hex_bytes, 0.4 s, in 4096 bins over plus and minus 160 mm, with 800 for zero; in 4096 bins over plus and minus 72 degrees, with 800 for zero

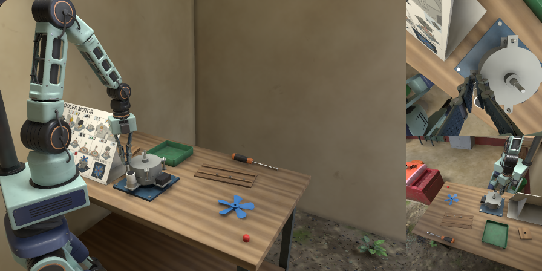R -314 612 1201, 0 100 0, 90 0 44, 9. Base. Camera 742, 0 39 92, 100 0 0

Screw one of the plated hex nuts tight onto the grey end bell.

7FF7FC8018007FEA14D31800800800
